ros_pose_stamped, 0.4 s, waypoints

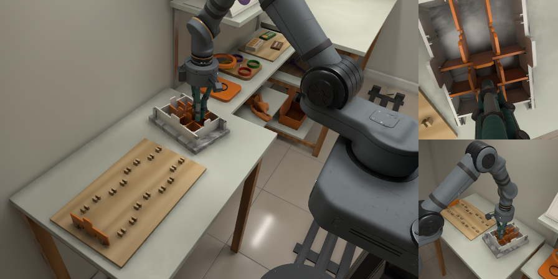R 584 -93 878, 0 0 -100, 31 -95 0, 8. Camera 139 644 1535, 36 -66 -66, -85 -53 7
pose: {position: {x: 0.5843, y: -0.0927, z: 0.8783}, orientation: {x: 0.988, y: 0.157, z: -0.002, w: 0.000}}
gripper: {position: 0.0082}

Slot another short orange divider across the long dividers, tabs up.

pose: {position: {x: 0.5843, y: -0.0927, z: 0.8764}, orientation: {x: 0.988, y: 0.157, z: -0.001, w: 0.001}}
gripper: {position: 0.0194}
